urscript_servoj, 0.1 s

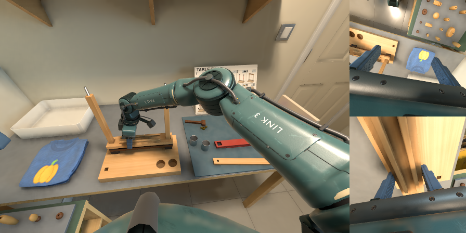R joints 93 -12 -124 52 -58 55 148, 518 117 102, 2 21 -98, -100 7 0, 56. L joints 125 73 -84 124 -57 115 -121, 290 300 409, 0 0 -100, 0 100 0, 110. Torso joints 401. Base. Camera 112 -14 576, 74 -13 -66, -17 -99 0
servoj([1.6280, -0.2050, -2.1598, 0.9114, -1.0098, 0.9654, 2.5840]) # right
rq_move(125) # right
servoj([2.1765, 1.2779, -1.4674, 2.1649, -1.0015, 2.0120, -2.1125]) # left
rq_move(0) # left
set_torso([0.401])
set_base([0.000, 0.000, 0.0000])

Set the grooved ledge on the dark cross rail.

servoj([1.6268, -0.2089, -2.1595, 0.9059, -1.0091, 0.9673, 2.5833]) # right
rq_move(103) # right
set_base([0.000, 0.000, -0.0001])
